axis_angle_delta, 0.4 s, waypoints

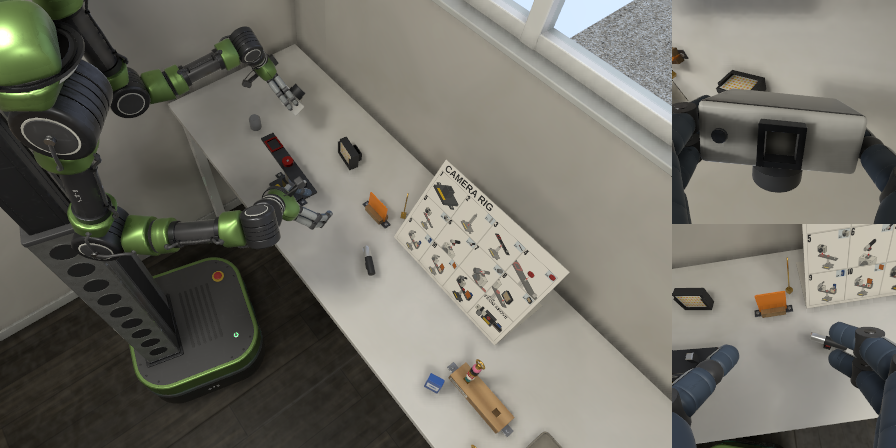R 474 -220 1088, 75 14 -64, 18 -98 0, 69, tips 0 -44 146, 12 42 147, -12 42 147. L 557 260 992, 41 -34 -84, 4 93 -36, 98, tips 0 56 147, 12 -59 148, -12 -59 148. Base. Camera 257 -887 2124, 20 49 -85, 93 -38 0

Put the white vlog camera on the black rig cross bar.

right position: 0.0 0.0 0.0; gripper: 6.9; thumb: 0.0 0.0 -0.1; index: 0.0 0.0 0.0; middle: 0.0 0.0 0.0
left position: -1.7 -1.8 2.8; rotation: -0.57 -0.22 0.79 29.4; gripper: 8.3; thumb: 0.0 -3.3 -0.2; index: 0.0 2.8 0.0; middle: 0.0 2.8 0.0
base: 0.0 0.0 0.0
